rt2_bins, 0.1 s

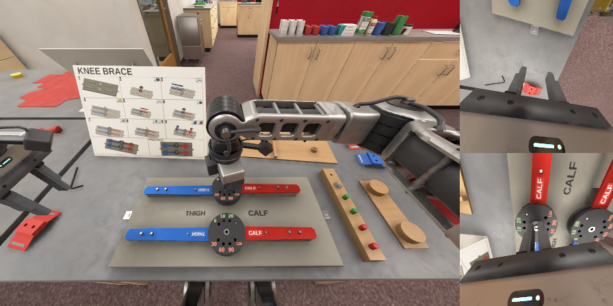R 342 8 69, 0 0 -100, -95 -30 0, 8. L 260 350 151, 0 0 -100, -100 -1 0, 40. Base. Head 0 47. Camera 119 0 429, 68 0 -73, 0 -100 0

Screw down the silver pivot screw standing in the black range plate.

0 127 129 128 128 128 127 194 128 128 128 128 128 128 161 128 128 128 128 128
